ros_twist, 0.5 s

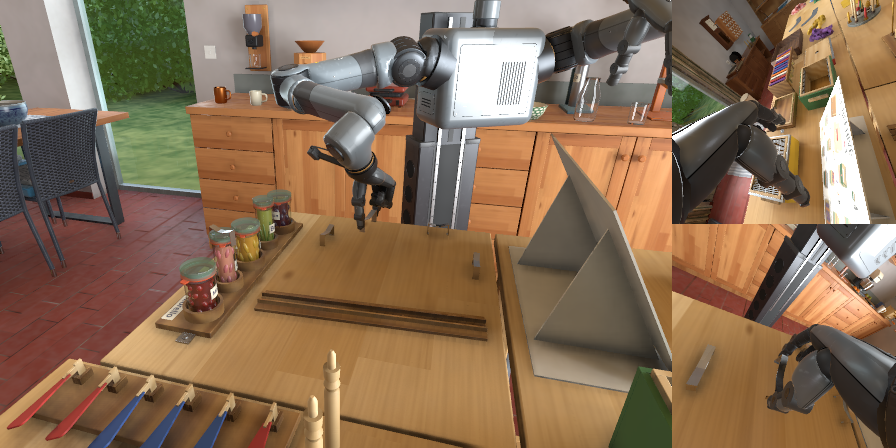R 313 -387 82, 0 0 -100, -58 81 0, 37, tips 14 9 124, 27 80 125, 6 45 64, -13 42 57. L 588 -44 384, 0 0 -100, -100 0 0, 96, tips 17 13 122, 29 -106 123, 6 -107 125, -18 -107 121. Base. Camera 1136 -672 458, -88 22 -41, 25 97 0

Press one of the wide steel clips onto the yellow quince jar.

right_twist: {linear: {x: 0.016, y: -0.169, z: 0.061}, angular: {x: 0.01, y: -0.01, z: -0.72}}
right_gripper: {position: 0.022}
right_thumb: {thumb_x: 0.002, thumb_y: 0.000, thumb_z: -0.001}
right_index: {index_x: 0.000, index_y: 0.000, index_z: 0.000}
right_middle: {middle_x: 0.000, middle_y: 0.001, middle_z: -0.002}
right_ring: {ring_x: 0.000, ring_y: 0.003, ring_z: -0.002}
left_twist: {linear: {x: 0.000, y: 0.000, z: 0.000}, angular: {x: 0.00, y: 0.00, z: 0.00}}
left_gripper: {position: 0.096}
left_thumb: {thumb_x: 0.000, thumb_y: 0.000, thumb_z: 0.000}
left_index: {index_x: 0.000, index_y: 0.000, index_z: 0.000}
left_middle: {middle_x: 0.000, middle_y: 0.000, middle_z: 0.000}
left_ring: {ring_x: 0.000, ring_y: 0.000, ring_z: 0.000}
cmd_vel: {linear: {x: 0.000, y: 0.000}, angular: {z: 0.000}}
